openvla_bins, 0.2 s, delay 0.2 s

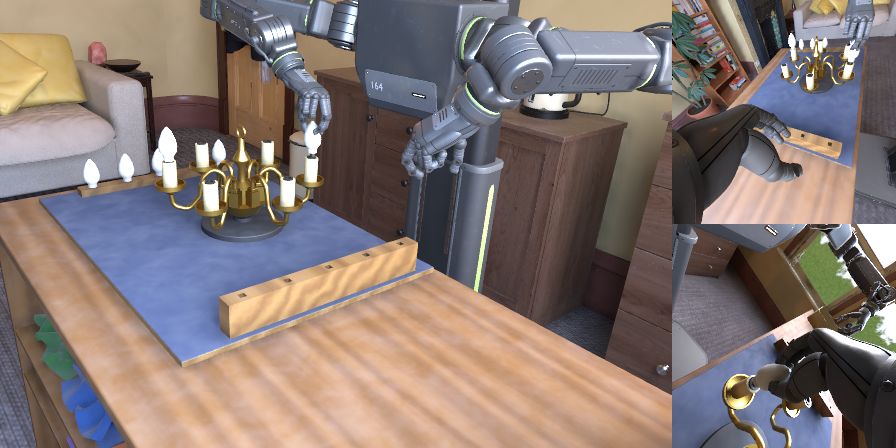R -47 -190 1202, -4 96 27, 82 19 -54, 18, tips 13 23 104, 20 54 104, 5 54 104, -9 36 47, -18 35 43. L 148 -84 889, 13 67 73, 99 -5 -12, 37, tips 12 -14 105, 20 -64 106, 5 -64 106, -9 -34 55, -18 -33 50. Base. Camera 521, 4 -92 -40

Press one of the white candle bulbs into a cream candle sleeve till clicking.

128 126 127 128 128 128 11 127 128 128 128 129 129 128 128 128 128 128 128 128 128 128 128 128 128 128 128 128 117 128 128 128 128 128 128 128 128 128 128 128 128 128 128 128 128 128 128
